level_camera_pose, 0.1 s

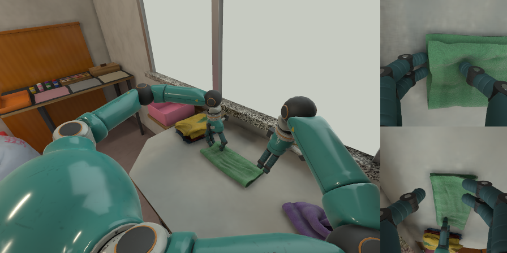R 233 472 461, -3 96 26, -77 14 -62, 50, tips 0 -34 145, 12 33 147, -12 33 147. L 78 578 684, 5 100 -7, 59 -9 -81, 43, tips 0 30 145, 12 -30 147, -12 -29 147. Base. Camera 598, -4 56 83, 100 8 0
R558618365497596526423514438050t500500500i500500500m500500500 L519645421505600493559491419043t500500500i500500500m500500500 B500500500

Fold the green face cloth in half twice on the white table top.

L520645420505600493559491419025t500489497i500509498m500509498
